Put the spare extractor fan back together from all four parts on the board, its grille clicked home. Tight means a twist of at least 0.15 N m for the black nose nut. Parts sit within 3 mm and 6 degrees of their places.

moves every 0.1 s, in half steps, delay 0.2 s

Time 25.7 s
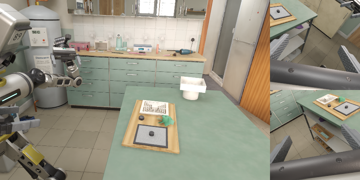C523 R422573367554531578582500443110e330581297 L418563469542538417413490451110e400609541

hold
R500496500 L500496500
R500484500e500484500 L500484500e500484500
R500470500e498466499 L500470500e501470498
R500456500e500456500 L500458500e500458500
R500448500e507462498 L500448500e497446505
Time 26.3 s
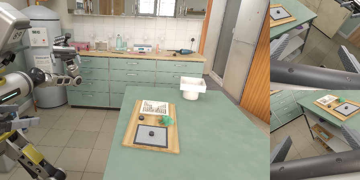C523 R422570367554531578582500443110e330577297 L418559469542538417413490451110e399605542

R500450500e506460500 L500448500e497446505
R500452500e502456499 L500452500e499452502
R500458500e500456500 L500458500e502460499
R500458500e500458500 L500458500e500458500
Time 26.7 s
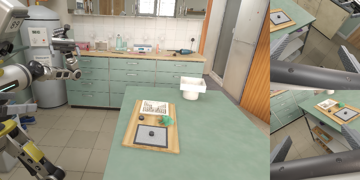C523 R422559367554531578582500443110e331568296 L418548469542538417413490451110e399594542

R500458500e500458500 L500458500e500458500
R500460500e500458500 L500460500e501460498
R500460500e500458500 L500460500e501460498
R500464500e496456501 L500464500e503464497
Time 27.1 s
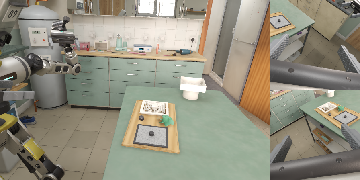C523 R422550367554531578582500443110e331559296 L418539469542538417413490451110e399585542

R500474500e491456502 L500474500e504476493
L500488500e504490493
hold
R500500500
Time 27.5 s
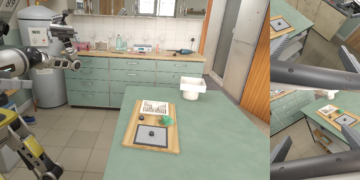C523 R422544367554531578582500443110e330551297 L418534469542538417413490451110e400580541

hold
hold
hold
B500500505
B500500514
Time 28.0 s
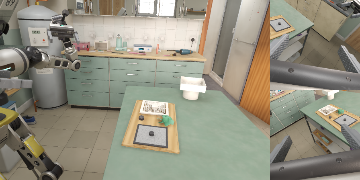C523 R422544367554531578582500443110e330551297 L418534469542538417413490451110e400580541

B500500524
B499500533
R501500502 B499500542
B499500550
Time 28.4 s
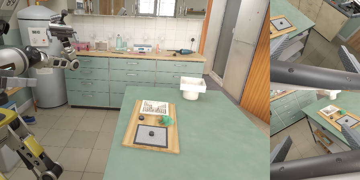C523 R425544371550531581585500447110e338551296 L416534473546538420416490447110e392580545

L499500502 B499500557
B499500564
B499500570
B499500575
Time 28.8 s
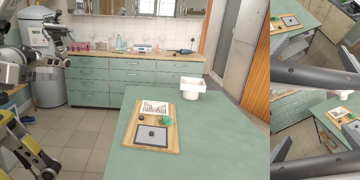C523 R432544385537531588592500461110e360551297 L407534484558538428425490434110e371580551

B498500578
B498500580
B499500581
L500500500 B499500581
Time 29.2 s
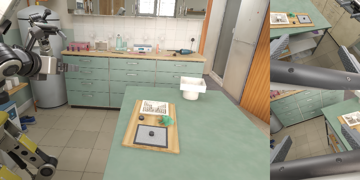C523 R439544406516531594599500483110e389551305 L392534497573538443442490419110e341580554

B499500580
B498500577
B498500573
B499500568
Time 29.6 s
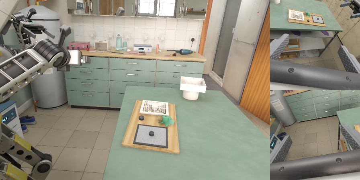C523 R441544430493531595600500508110e416551319 L373534506585538462463490408110e310580550

B499499562
B499499556
B499500548
B500500539
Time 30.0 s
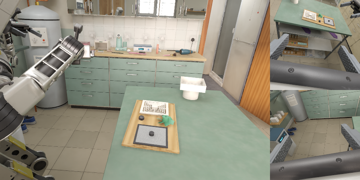C523 R438544449474531591596500527110e435551335 L356534510590538480482490402110e287580541

L502500501 B500500530
B500500521
R501500498 B499500511
R501500498 B502500503
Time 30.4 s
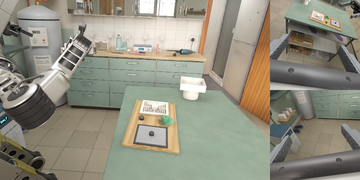C523 R434544459464531588593500538110e443551344 L347534511592538490493490401110e276580535

B508500500
B517500500
L503502503 B527500501
B536500501
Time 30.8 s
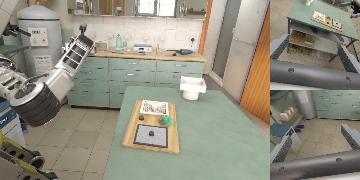C523 R435544461463531588592500539110e446551347 L347534512592538491494490401110e277580537

B544500501
B551500501
B557500502
B562501502
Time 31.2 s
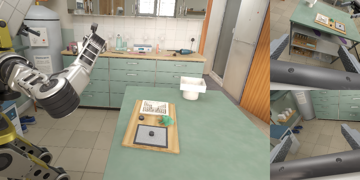C523 R447544473463531588592500539110e459551360 L358534524592538491495490401110e290580550

B565501502
B568500502
B570500502
B570500501
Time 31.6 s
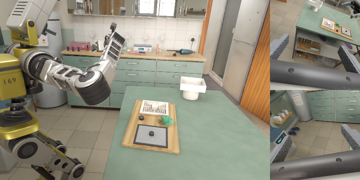C523 R465544494463531587592500540110e478551381 L376534544592538492495490401110e308580570

B569500501
B566500502
B563500502
B558500502
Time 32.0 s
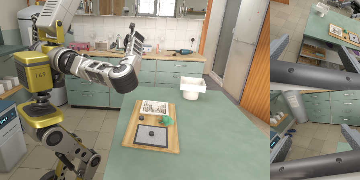C523 R486544516462531587592500540110e499551404 L397534566592538492496490401110e328580591

B552500501
B545500501
B537500501
B529500501
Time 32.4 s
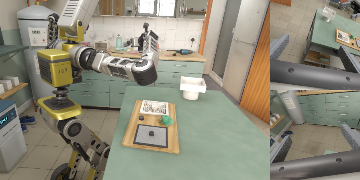C523 R502544535462531587591500540110e515551421 L413534584592538493496490401110e344580608

B521500500
B512500500
B503500499
R499498498 B499500495
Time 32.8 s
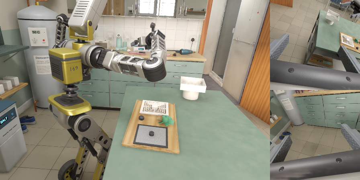C523 R510544543461531587591500541110e522551428 L421534593592538493496490401110e350580615

B499500488
B500500480
L502500501 B501500472
B501500466
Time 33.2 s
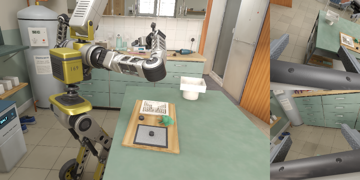C523 R511544541464531588592500538110e519551424 L423534593592538491494490401110e353580617

B501500460
R501500498 B500500454
B500500447
B500500442
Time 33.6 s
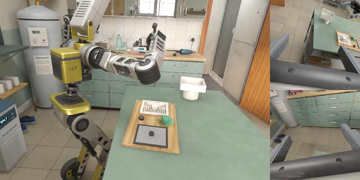C523 R514544531473531591596500528110e509551413 L432534592591538481483490402110e367580624

L502500501 B500500437
B500500433
B500500429
B500500425
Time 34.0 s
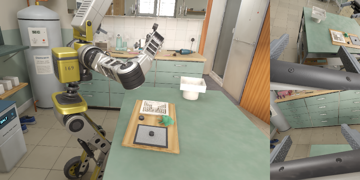C523 R517544513490531595599500510110e489551398 L448534588586538465466490407110e389580632

B500500421
B500500419
B500500418
B500500416
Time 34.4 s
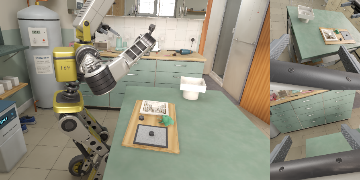C523 R516544490512531594599500487110e462551384 L465534579575538446445490417110e419580635

B500500415
B500500415
B500500416
B500500417
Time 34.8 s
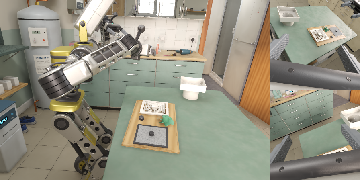C523 R508544466535531588593500463110e429551377 L482534565559538429426490433110e451580631

B500500419
B500500422
B500500424
B500500427
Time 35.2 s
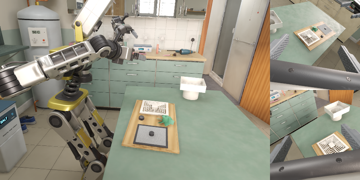C523 R495544446556531577581500441110e397551379 L494534548540538416412490453110e480580619

B500500432
B500500437
B500500441
B500500446
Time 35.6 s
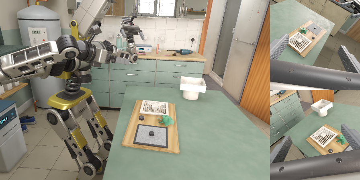C523 R480544431571531563566500425110e371551386 L501534531521538410404490473110e502580604

B500500452
B500500459
B500500465
L499500502 B500500472
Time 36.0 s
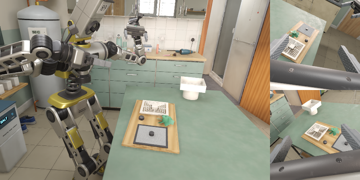C523 R467544422580531551554500416110e354551394 L503534518507538408401490489110e516580590

R502500501 B500500478
B500500485
B500500493
hold
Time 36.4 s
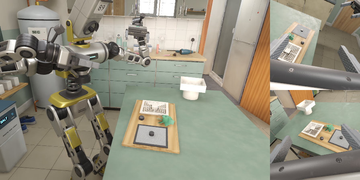C523 R461544418584531545547500412110e346551399 L504534511499538407401490496110e521580583

hold
hold
L502500499
L507500496499500504500
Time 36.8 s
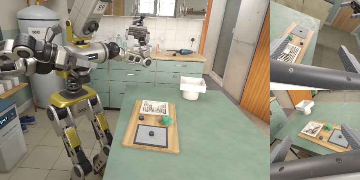C523 R460544418584531544547500411110e346551399 L504534510499538407401490497110e521580583

L515500490500498506500e507504489
L524500486500498508500e508506486
L532502480499498512500e507508483
L540506473500496515500e507510481
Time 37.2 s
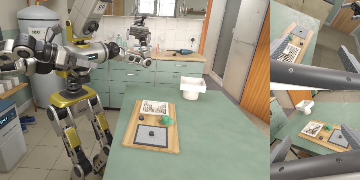C523 R460544418584531544547500411110e346551399 L507534509498538407401486496110e522580581

L546510467502496515500e510510476
L550516459504496518500e512512470
L554524452505494520500e513512466
L556530444508492519500e514512462
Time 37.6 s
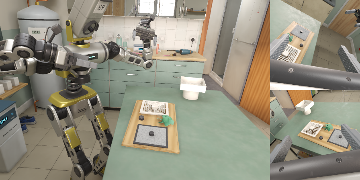C523 R460544418584531544547500411110e346551399 L517536501496539408404474494110e524583576

L554540436510494517500e515510458
L552550427514494518500e514510456
L549560422516492517500e512510454
L544570419519492513500e513506452
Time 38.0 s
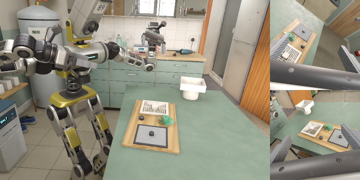C523 R460544418584531544547500411110e346551399 L528545488494545411409461487110e527585567

L536578417524492510500e513504450
L530584417527494507500
L523590419528494503500
L518594424530494497500
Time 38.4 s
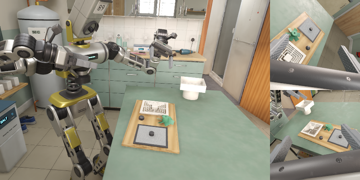C523 R460544418584531544547500411110e346551399 L536561470493559420413457475110e530586556

L512594431529494493500e508494454
L508592438529496491500e507492458
L506588448528496489500e505492458
L505582456528498487500e503494457
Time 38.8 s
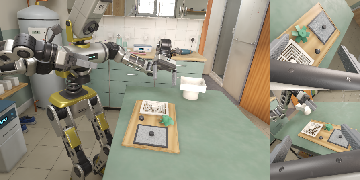C523 R460544418584531544546500411110e346551399 L539581454498576435413467464110e532585546

L505574464525498484500e502492461
L505566472523498483500e500492467
L504556478521498485500e501490471
L504546485516500486500
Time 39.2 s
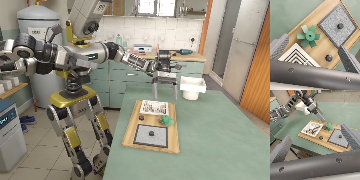C523 R460544418584531544547500411110e346551399 L540598446508587451411484458110e532584537

L505538489514500487500
L504528493511500489500
L504516493508500492500
L503508497e502494494
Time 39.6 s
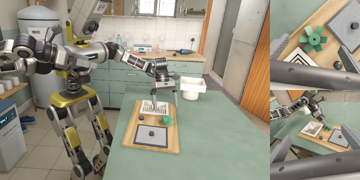C523 R460544418584531544547500411110e346551399 L541606443517590461410498456110e532583532

Le503494503
hold
hold
L498516493500500500460
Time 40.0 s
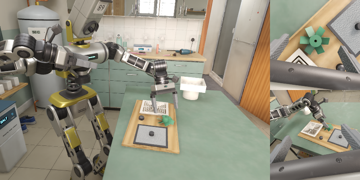C523 R460544418584531544547500411110e346551399 L542607443518591462410500456110e532582532

L497530489500500500460
L499536489500500500460
L502532494500500500481
L501526496
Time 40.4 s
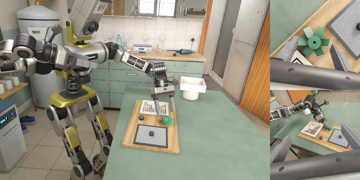C523 R460544418584531544547500411110e346551399 L541612441518591462410500456068e531584531

L501520496
L501512498
hold
hold
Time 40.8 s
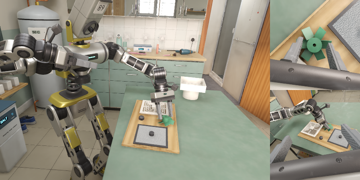C523 R460544418584531544547500411110e346551399 L542617441518591462410500456052e531586531

hold
L500500500500500500460
L500500500500500500460
L500500500500500500460
hold
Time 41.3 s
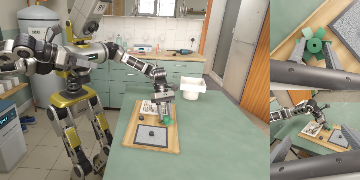C523 R460544418584531544547500411110e346551399 L542617441518591462410500456029e531586531

L502490501
L503474503500496500500
L510454515500490500500
L522438535500484500500
L536432553500480500500
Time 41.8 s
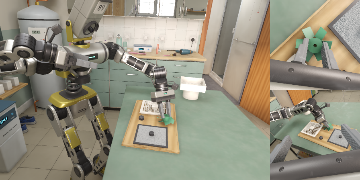C523 R460544418584531544547500411110e346551399 L542613441519591463411500455029e531584531

L545436566500476500500
L551442573500476500500
L552450576500476500500
L554456578500476500500
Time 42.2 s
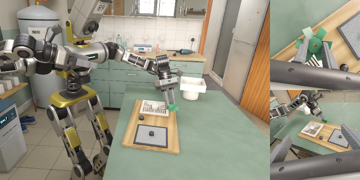C523 R460544418584531544547500412110e346551399 L550599453525591466419500441029e535578540

L555462583500476500500
L556466585500476500500
L556470585500474500500
L558474588502474501500
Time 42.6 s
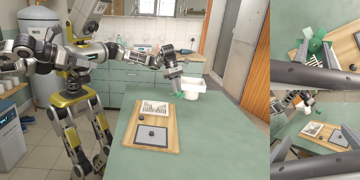C523 R460544418584531544547500412110e346551399 L562590471531591470431500428029e535573552

L558476588502476501500
L558482588500476500500
L560488588501476498500
L559494590501476498500
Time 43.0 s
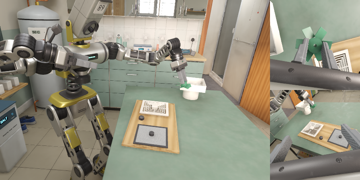C523 R460544418584531544547500412110e346551399 L574584490535591477446500416029e534569563

L557498589500476500500
L556504587500476500500
L553510582500476500500
L546512570500480500500
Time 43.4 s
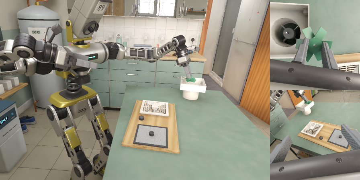C523 R460544418584531544547500411110e346551399 L587584509539591483462500408029e531567573

L534514552502486501500
L521510530502492499500
L510504511501496498500
L501500502
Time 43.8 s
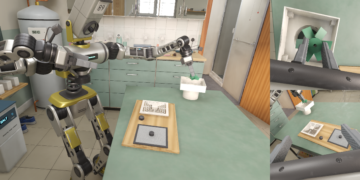C523 R460544418584531544547500411110e346551399 L596586522540591489474500403029e529566577

hold
hold
hold
hold
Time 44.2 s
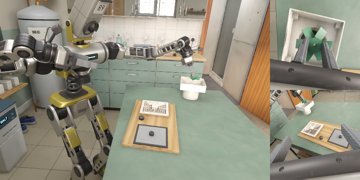C523 R460544418584531544547500411110e346551399 L596586523541591489475500403029e529566577

L499500498
L499500496
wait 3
L503526505
L505550505
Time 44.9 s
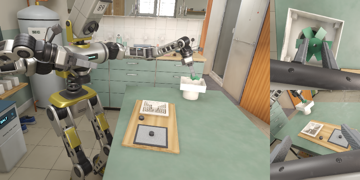C523 R460544418584531544547500411110e346551399 L596586523541591489475500403029e529566577

L505560505
L501556502
L500548500
L501540498
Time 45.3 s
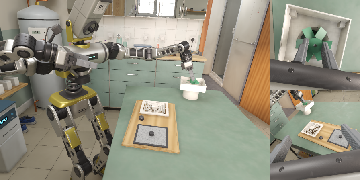C523 R460544418584531544547500411110e346551399 L597596524541591489475500403029e527569580

L500534500
L499530502
L499524502
L500518500
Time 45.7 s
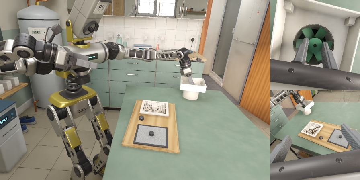C523 R460544418584531544547500411110e346551399 L597606524541590489475500403029e526570581

L500512500
hold
hold
hold
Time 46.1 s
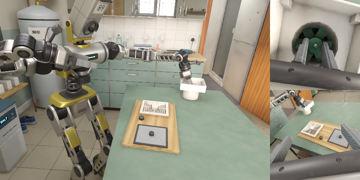C523 R460544418584531544547500411110e346551399 L597608524541590489475500403029e525571581

L500500500500500500518
hold
hold
hold
hold
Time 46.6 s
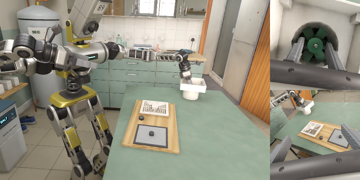C523 R460544418584531544547500411110e346551399 L597608524541591489475500403047e525571581

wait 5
L499482502
L498460499499498502500
L487438488498492506500
L470428471497486510500
L452432454495484511500
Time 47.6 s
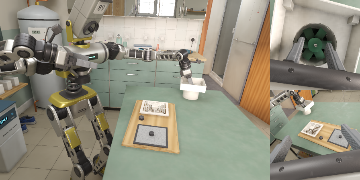C523 R460544418584531544547500411110e346551399 L597603523540591489476499403047e527569579

L436446444495482511496
L428462436497482512500
L425474431497482512500
L422484428496482514500e517486459
